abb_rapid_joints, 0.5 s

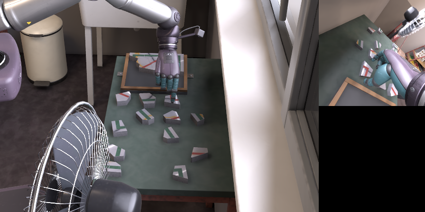R joints 8 68 31 68 -64 82 142, 620 -30 49, 0 -2 -100, -23 -97 2, 45, tips 15 6 124, 15 88 126, 6 43 74, -10 41 66, -22 39 60. Torso joints 694. Base. Camera 235 -1382 1052, 20 77 -60, 97 -24 1
MoveAbsJ [8.3,67.8,31.3,67.8,-64.5,82.2,142.4], vmax, fine, tool0;
g_MoveTo 44.6;
Set_thumb [14.8,5.8,124.4];
Set_index [14.9,87.6,125.7];
Set_middle [5.7,43.2,74.4];
Set_ring [-9.8,40.5,66.1];
Set_little [-21.6,39.2,59.7];
Set_torso [693.7];
Set_base [0.0,0.0,0.0];

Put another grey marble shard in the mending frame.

MoveAbsJ [7.5,70.5,30.1,66.7,-64.9,80.4,143.3], vmax, fine, tool0;
g_MoveTo 29.6;
Set_thumb [15.3,14.3,124.4];
Set_index [15.5,78.4,125.7];
Set_middle [6.2,43.2,73.4];
Set_ring [-9.8,40.6,65.2];
Set_little [-21.2,39.2,59.0];
Set_base [-0.1,0.0,0.0];
